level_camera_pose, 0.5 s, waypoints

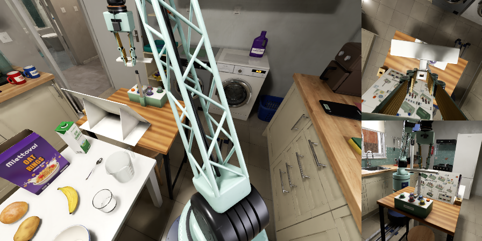R -310 327 866, -1 100 0, 100 1 -10, 33. Base. Camera 659, 0 69 73, 100 0 0
R423582467499600500600501490033 B500500500

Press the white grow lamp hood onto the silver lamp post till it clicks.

R430586466500600499594500465023
